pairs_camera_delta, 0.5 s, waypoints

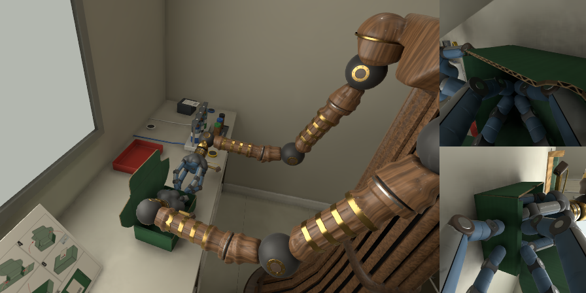R -158 189 1074, -33 79 -51, -68 -58 -45, 43, tips 0 -31 179, 31 0 179, 0 32 179, -31 1 178. L -180 245 1068, 16 13 98, 47 86 -19, 10, tips 0 16 178, 12 3 177, -3 -13 176, -17 0 178. Base. Camera 846, 12 -82 -56

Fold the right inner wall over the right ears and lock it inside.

R: position x=-2 y=+12 z=+0 rotation rx=-2.0 ry=-0.6 rz=+0.4 grip=-5 thumb thumb_x=+0 thumb_y=+4 thumb_z=-2 index index_x=-1 index_y=-1 index_z=+0 middle middle_x=+0 middle_y=-1 middle_z=-1 ring ring_x=+4 ring_y=+3 ring_z=-1 | L: position x=+5 y=-1 z=+8 rotation rx=+0.2 ry=+0.6 rz=+0.1 grip=+23 thumb thumb_x=+0 thumb_y=+4 thumb_z=+2 index index_x=+19 index_y=-12 index_z=+7 middle middle_x=+12 middle_y=-18 middle_z=+7 ring ring_x=-5 ring_y=+3 ring_z=+2 | base forward=+0 left=+0 turn_left=+0.0
